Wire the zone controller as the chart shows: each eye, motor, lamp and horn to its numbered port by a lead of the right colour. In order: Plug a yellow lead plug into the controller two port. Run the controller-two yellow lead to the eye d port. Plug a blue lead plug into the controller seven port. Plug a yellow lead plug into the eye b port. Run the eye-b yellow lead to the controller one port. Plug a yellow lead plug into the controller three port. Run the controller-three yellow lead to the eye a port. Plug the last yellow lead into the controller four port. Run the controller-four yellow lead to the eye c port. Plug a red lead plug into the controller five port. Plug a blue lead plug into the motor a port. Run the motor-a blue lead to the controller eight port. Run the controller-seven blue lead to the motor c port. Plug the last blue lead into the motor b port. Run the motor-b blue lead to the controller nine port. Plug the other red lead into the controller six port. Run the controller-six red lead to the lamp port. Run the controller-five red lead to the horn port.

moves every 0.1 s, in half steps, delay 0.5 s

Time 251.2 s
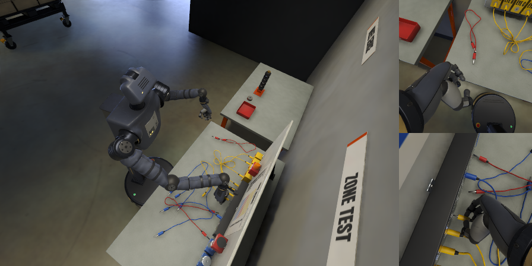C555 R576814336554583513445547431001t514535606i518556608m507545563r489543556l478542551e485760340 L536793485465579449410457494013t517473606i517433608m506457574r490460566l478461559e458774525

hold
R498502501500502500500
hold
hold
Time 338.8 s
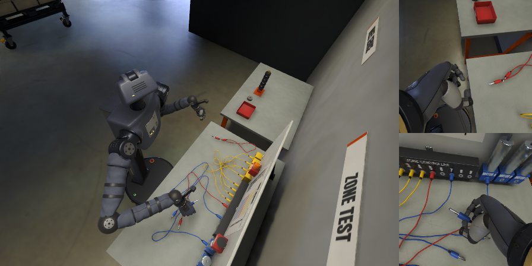C555 R517797320515589544553530421003t518533606i518559608m506545563r489543556l478542551e423737285 L537793486530579447466457417014t517473607i517433608m506456574r490460566l479461559e447790496

R534540491510558507500
R534540489510556504500t501505498i502492496
R535538487508552503500t500503499i501494497
R538534484507540501500
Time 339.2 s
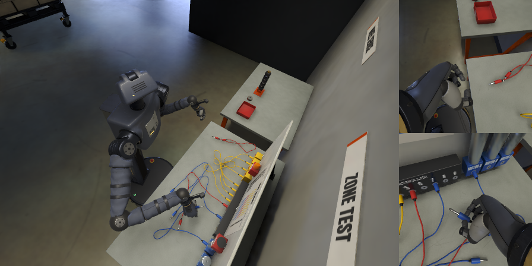C555 R525801317532586540514538408003t518533606i518559608m506545563r489543556l478542551e432746289 L537793486530579447466457416014t517473607i517433608m506456574r490460566l479461559e447790496

R537528483504528501500t501504498
R531522483503516500500t501504498
R525514486t501505497i501493496
R517506489t500504498i501494497
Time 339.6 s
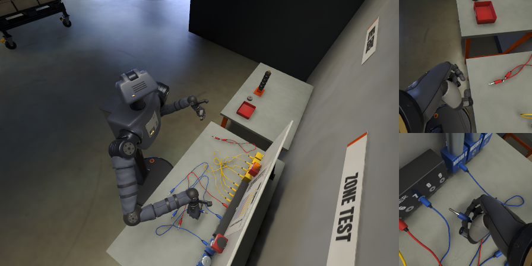C555 R533809314542585530473544414003t518533606i518559608m506545563r489543556l478542551e444754296 L537793486530579447466457417014t517473607i517433608m506456574r490460566l479461559e447790496

R507500493
hold
Rt501504498
hold
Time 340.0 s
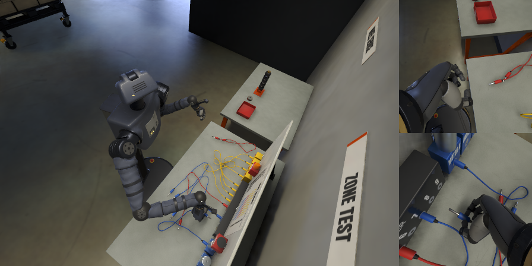C555 R541816310548585524454547425003t518533606i518559608m506545563r489543556l478542551e452759302 L537793486530579447466457417014t517473607i517433608m506456574r490460566l479461559e447790496

hold
R504500496501500501500
R510498493501498501500
R516496487501496501500
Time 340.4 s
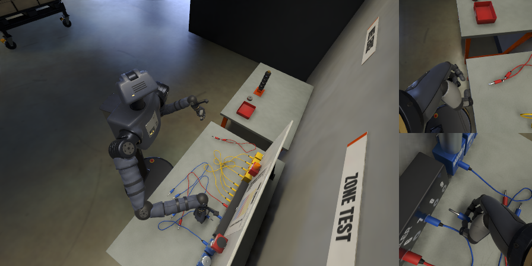C555 R543816309548585524454547425003t517533606i518559608m506545563r489543556l478542551e453759303 L537793486530579447466457417014t517473607i517433608m506456574r490460566l479461559e447790496

R520494483503494503500
R521494482503494503500
R520494483503494503500
R517496486
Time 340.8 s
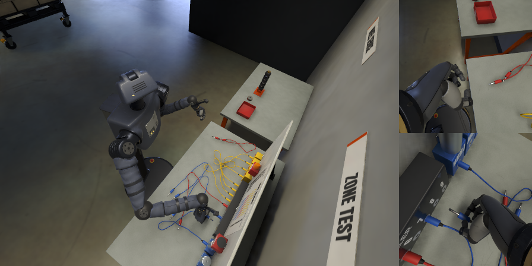C555 R543816309548585524454547425003t518533606i518559608m506545563r489543556l478542551e454759303 L537793486530579447466457417014t517473607i517433608m506456574r490460566l479461559e447790496

R516498490
R511500494
R508498494e508492500
Re506492497
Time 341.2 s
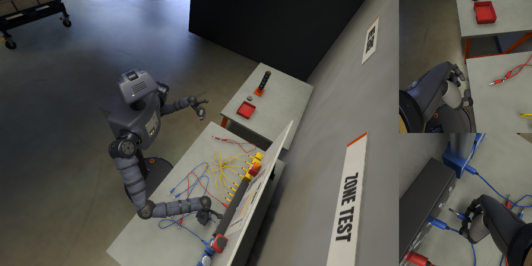C555 R547815305545585527456548424003t518533606i518559608m506545563r489543556l478542551e457757303 L537793486530579447466457417014t517473607i517433608m506456574r490460566l479461559e447790496

hold
hold
hold
R500500500496504496500
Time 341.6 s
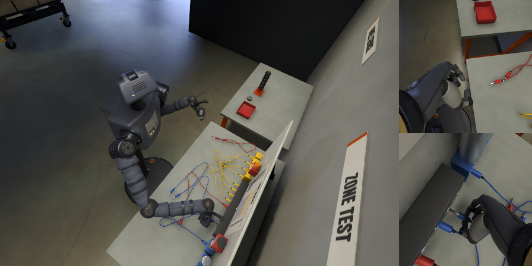C555 R550815303544585528457548424003t518533606i518559608m506545563r489543556l478542551e460756305 L537793486530579447466457417014t517473607i517433608m506456574r490460566l479461559e447790496

R500500500492508489500t501507496i502492495
R501500499489512483500i502491495
R503500497487514479500t501508496i502490495
R508498494492510483500
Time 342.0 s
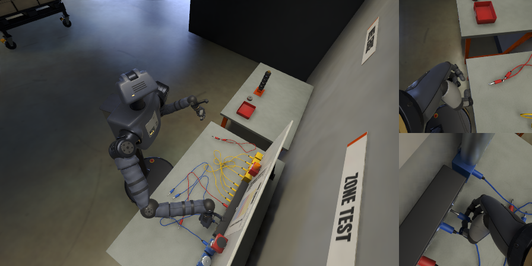C555 R551815303544585528456548424003t518533606i518559608m506545563r489543556l478542551e461755304 L537793486530579447466457417014t517473607i517433608m506456574r490460566l479461559e447790496

R514498492494506492500
R520496492
R524496490t502509496i502488494
R525498489t502511495i502487492
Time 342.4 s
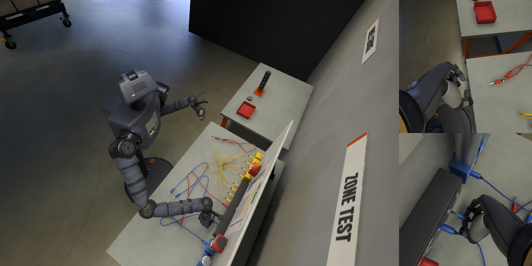C555 R552815302553582520456547424003t518534606i519559608m506545563r489543556l478542551e458757304 L537793486530579447466457417014t517473607i517433608m506456574r490460566l479461559e447790496

R528496489t503513494i503485491
R528496489t504515493i504483490
R525496489t504516491i504482488
R521498493501498499500t504517491i504481488
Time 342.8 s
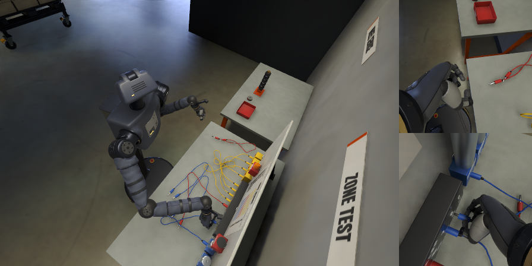C555 R554815300559580514455547424003t517534606i518559609m506545563r489543556l478542551e458758305 L536793486530579447466457417014t517473607i517433608m506456574r490460566l479461559e447790496

Ri504481487
R508496500
hold
hold
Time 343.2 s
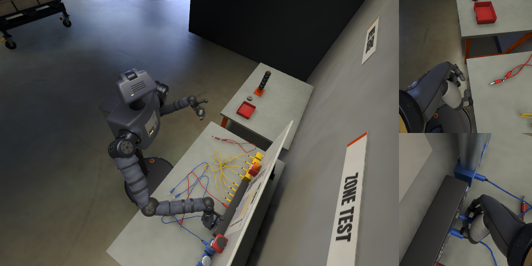C555 R557815299559580514455547424002t516534606i518559609m506545563r489543556l478542551e461758306 L536793486531579447466457417014t517473607i517433608m506456574r490460566l479461559e447790496

hold
hold
hold
R504500501
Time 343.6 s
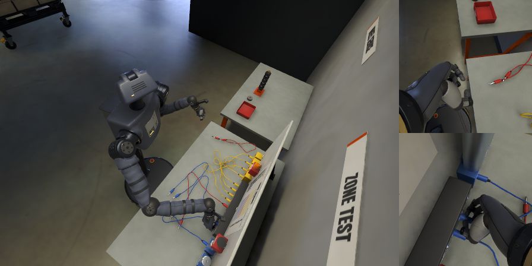C555 R558815298559580515455547424002t516534606i518559609m506545563r489543556l478542551e462757307 L536793486530579447466457417014t517473607i517433608m506456574r490460566l479461559e447790496

R500502500
hold
R500500500
R500500500
hold
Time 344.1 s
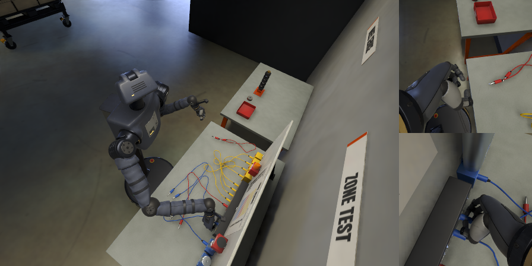C555 R558815298559580515455547424002t516534606i518559609m506545563r489543556l478542551e462757306 L536793486530579447466457417014t517473607i517433608m506456574r490460566l479461559e447790496

Rt504513494i503485491
Rt501505498i501494497
Rt500499500i501501500
Rt499498500i500502500
Rt500496501i500504500
Rt500495501i500504500
R500502500t500493500i499507499m500499505r500498504l501498503
Rt501497499i499505499m500498507r500499503l501497504
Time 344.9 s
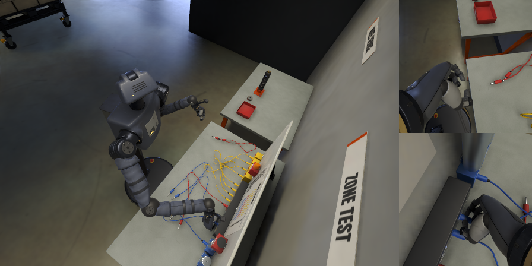C555 R558815298559579515456547424003t517534606i518559609m506545563r489543556l478542551e461758306 L537793486530579447466457417014t517473607i517433608m506456574r490460566l479461559e447790496

Ri499502499m500498507r500498507l500499504
Rt501501500m500500506r500499504l501498503
Rm500501504l501498503
Rm500501503r500500502l501499503
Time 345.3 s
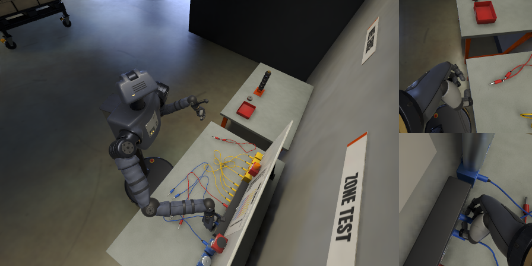C555 R558815298559579515456547424010t516529607i519563609m506545563r489543556l478542551e461758306 L537793486530579447466457417014t517473607i517433608m506456574r490460566l479461559e447790496

hold
Rm500500502r500500502
R499500501500502500500r500500502l500500501
R496502504499506499500m500501502l500500501
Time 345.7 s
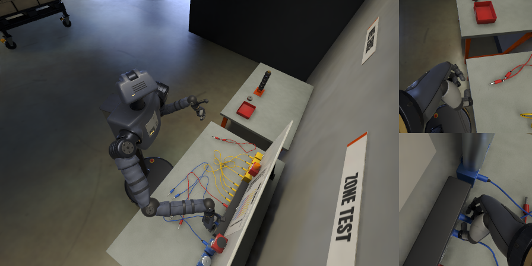C555 R558815298559579515456547424013t517527606i517567608m506543572r490540562l478539556e461758306 L537793486530579447466457417014t517473607i517433608m506456574r490460566l479461559e447790496

R494502508499508499500
R493502510499506499500r500500501
R493502507499506499500
Rm500500499
hold
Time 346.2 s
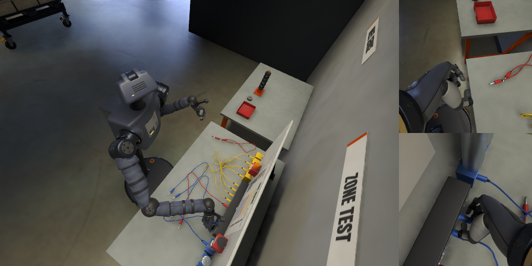C555 R557815298559579514455547424013t517527606i517567608m506543574r490540565l478539559e461758306 L537793486530579447466457417014t517473607i517433608m506456574r490460566l479461559e447790496

hold
Rt500505500i500495500
hold
Ri501495500
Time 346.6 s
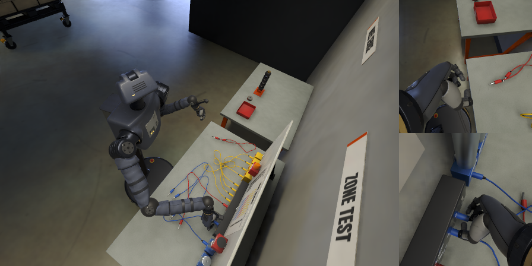C555 R556815299561579511452547426013t517527606i517567608m506544575r490540566l478539559e460759306 L537793486530579447466457417014t517473607i517433608m506456574r490460566l479461559e447790496

Rt500502500i501495500
Ri501495500
Rt500498500i500499500
Rt501504497i501494496m500500499r500500499l501501499
Rt501512493i502489492m500500497r500500497l501501498
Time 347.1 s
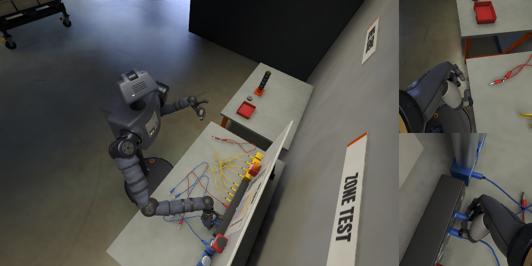C555 R556815300561579511452547426007t517531606i518563608m506544574r490540566l478539559e460759307 L537793486530579447466457417014t517473607i517433608m506456574r490460566l479461559e447790496

Rt502517491i503484490l501500497
Rm500500497r500500497l501500497
Rt501516492i503484491m500500497r500500497
R499498499m500500497l500500498
Rm500500497r500500497l500500498
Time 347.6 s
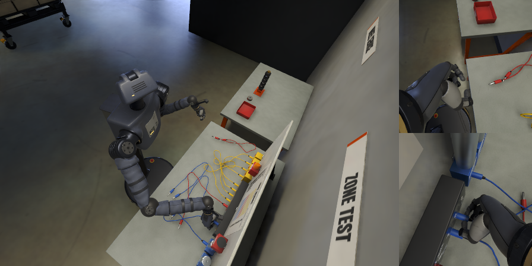C555 R556815299561579511452547426005t518531606i518559608m506544574r490540566l479539559e460759306 L537793486530579447466457417014t517473607i517433608m506456574r490460566l479461559e447790496

Rt502516492i503483490m500500497l500500498
hold
R500498500m500500497r500501497l500501498
R503498503503502503500
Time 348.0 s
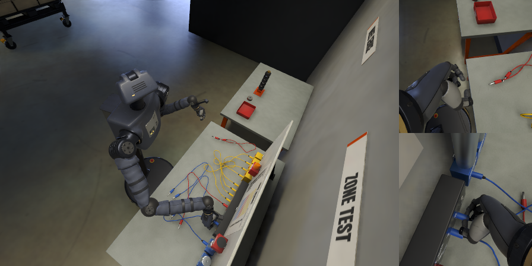C555 R556815300561579511452547426002t518534605i519559607m506544570r490540562l479539556e460759307 L537793486530579447466457417014t517473607i517433608m506456574r490460566l479461559e447790496

R507496501503502506500
R513496499t502516491m500501498r500501499l500501499
R514496497501500501500
R518496496
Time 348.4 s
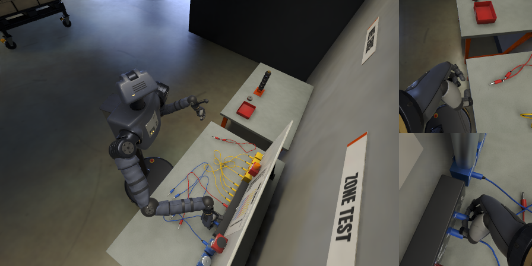C555 R556815299561579511452547426002t518534606i518558607m506544566r490540559l479540553e460759306 L537793486530579447466457417014t517473607i517433608m506456574r490460566l479461559e447790496

Rr500501499
hold
hold
R504498499
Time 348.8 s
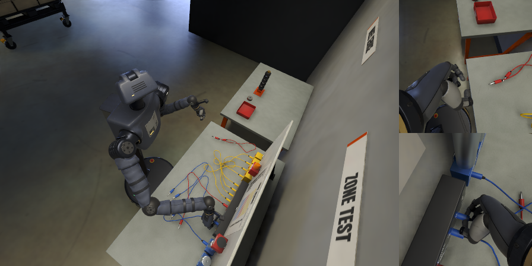C555 R556815299558580511449547427002t517534605i518558607m506544564r490541557l478541552e462758307 L537793486530579447466457417014t517473607i517433608m506456574r490460566l479461559e447790496

R494500503e489496489
R494500503
hold
R496498501
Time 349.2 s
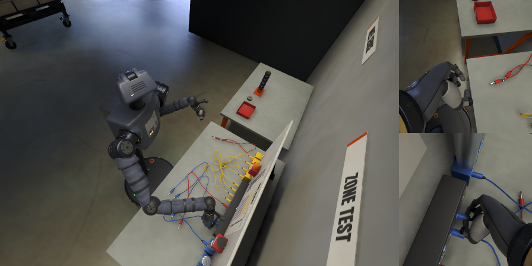C555 R557815299558581511449547428002t516535605i518559607m506545563r490542556l478541551e463758308 L536793486531579447466457417014t517473607i517433608m506456574r490460566l479461559e447790496

hold
L500500500
Rt502512495i503487493
Rt500504498i501495498
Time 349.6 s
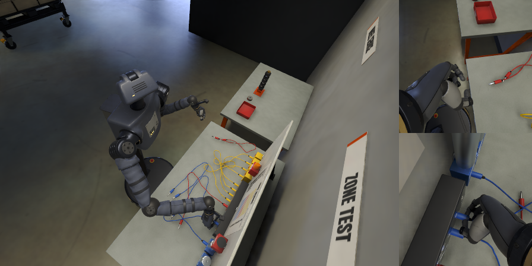C555 R556815300559580511450547428002t518534605i518558607m506545563r490542556l478541551e461758306 L537793486530579447466457416014t517473607i517433608m506456574r490460566l479461559e447790496

Rt500499500i500501500
R499500501t500498500i500502500
Rt500496501i500503499
Rt500496500i500503499
Rt499492501i499508499m500499505r500500503l500500503
Rt499495500i499507500m500498507r500499504l500499503
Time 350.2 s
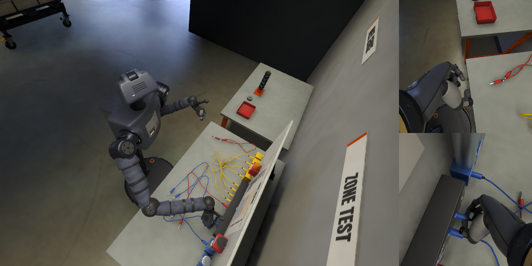C555 R556815300558580512450547428003t518534606i518559608m506545563r490542556l478541551e461758306 L537793486530579447466457417014t517473607i517433608m506456574r490460566l479461559e447790496

Rm500499508r500498507l501498506
R501500501m500500506 L499500501
Rm500500505r500500504l500500503
Rr500500502l500500502
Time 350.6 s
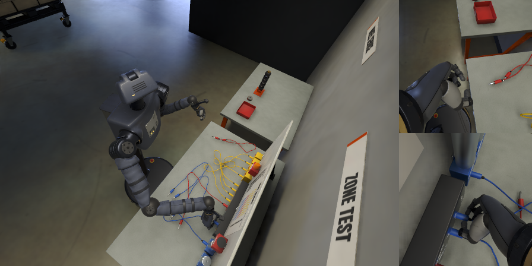C555 R556815300558580512450547428009t518530607i518562607m506545563r490542556l478541551e461758306 L537793486530579447466457417014t517473607i517433608m506456574r490460566l479461559e447790496

Rr500500502l500500502
R500500497
R499498499r500500501
R494490497
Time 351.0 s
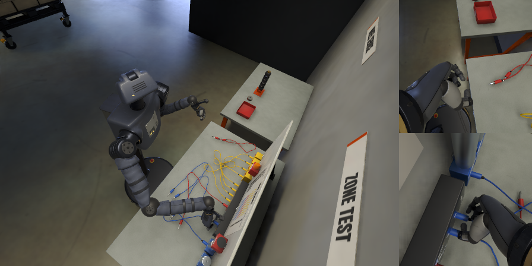C555 R556815300558580511450547428016t517525607i517569607m506544571r490540563l479539557e461758306 L537793486530579447466457417014t517473607i517433608m506456574r490460566l479461559e447790496

R486482497
R476472496500498500500
R470464496499494501500 L500498500
R469460497499484501500
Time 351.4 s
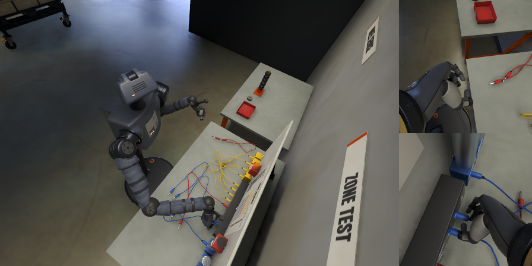C555 R556815300558580511450547428016t517525607i517569607m506543574r490540565l478539559e461758307 L537793486530579447466457417014t517473607i517433608m506456574r490460566l479461559e446790496

R470464501499472501500
R476474504497458503500
R482480507497448506500
R484484507494440506500e469472472
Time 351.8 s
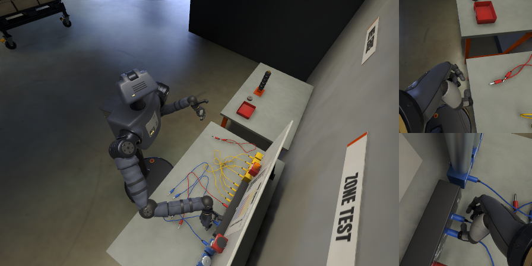C555 R552811299558580512450547427016t517525607i517569607m506543574r490540566l478539559e459757304 L537793486530579447466457417014t517473607i517433608m506456574r490460566l479461559e446790496

R486484508494438503500e469470472
R486484508494436503500i500499500
R484486510494436503500
R486486508493436501500
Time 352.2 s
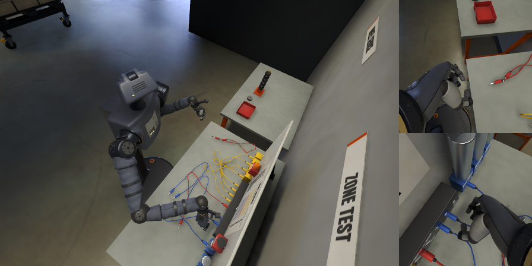C555 R546804300552582524468544416016t517525607i517569607m506543574r490540566l478539559e451754298 L537793486530579447466457417014t517473607i517433608m506456574r490460566l479461559e447790496

R484486510494436500500
R486486508494436500500
R486488508493436499500
R487490510493436499500
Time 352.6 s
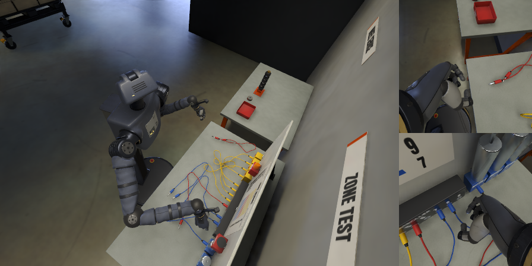C555 R543801303535585541508540409016t517525607i517569607m506543574r490540566l478539559e445748292 L537793486530579447466457417014t517473607i517433608m506456574r490460566l479461559e447790496

R487494510493438499500
R487496510494436497500
R486498511496436496500e497488494
R487498510494436494500
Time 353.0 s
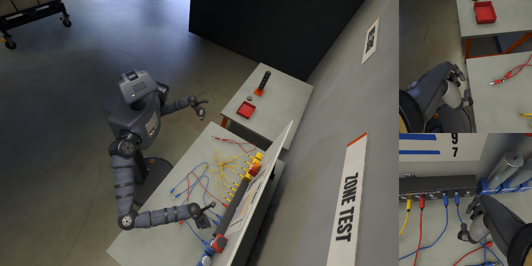C555 R539798305513587548549536421016t517525607i517568607m506543574r490540566l478539559e440744289 L537793486530579447466457417014t517473607i517433608m506456574r490460566l479461559e447790496

R487500510494436494500
R486500511497436494500 L500500500
R487500513497436494500
R487500513496436493500
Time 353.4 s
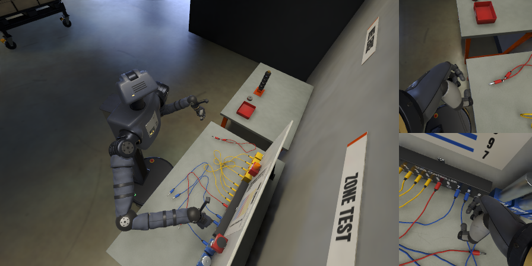C555 R535797307493589545581532450016t517525607i517568607m506543574r490540566l478539559e438742288 L537793486530579447466457417014t517473607i517433608m506456574r490460566l479461559e447790496

R487500513499436493500
R486500511499436493500
R486500511499436493500
R487500513501436493500
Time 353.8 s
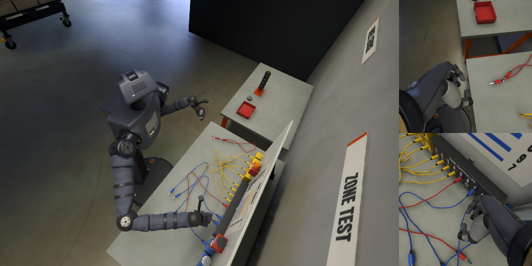C555 R532797309477591535596527491016t517525607i517568607m506543574r490540566l478539559e439741288 L537793486530579447466457417014t517473607i517433608m506456574r490460566l479461559e447790496

R487498513501436493500
R486498514503436494500
R486500514503436494500e531498511
R487502513503436494500
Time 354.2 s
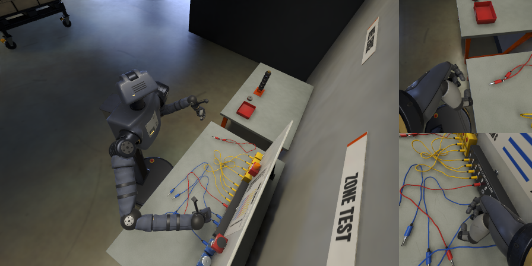C555 R529797311469593521591522536016t517525607i517568607m506543574r490540566l478539559e443742289 L537793486530579447466457417014t517473607i517433608m506456574r490460566l479461559e447790496

R486504511503438494500
R484508513506438494500
R486512514507436496500
R486518514506436497500
